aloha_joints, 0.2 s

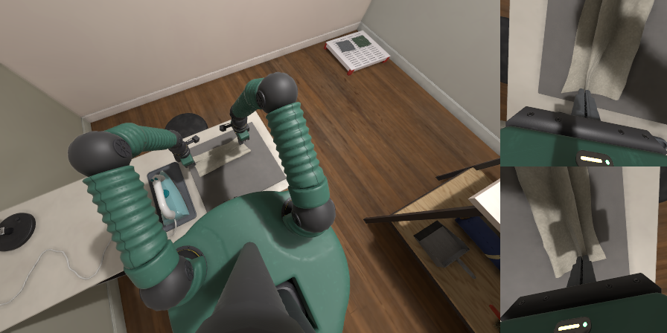R joints 2 53 8 97 -13 28 -80, 528 -161 787, 4 0 -100, 100 9 4, 2. L joints 0 52 13 100 -23 28 -57, 510 120 787, 4 1 -100, -100 -7 -4, 2. Torso joints 639. Camera 85 -23 1600, 33 -15 -93, -40 -92 0
[-0.005, 0.911, 0.222, 1.751, -0.410, 0.482, -0.996, 0.02, 0.027, 0.927, 0.139, 1.691, -0.235, 0.496, -1.398, 0.02, 0.639]

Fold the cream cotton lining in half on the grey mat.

[0.003, 0.929, 0.230, 1.706, -0.406, 0.511, -1.010, 0.38, 0.027, 0.926, 0.140, 1.691, -0.234, 0.498, -1.398, 0.38, 0.639]
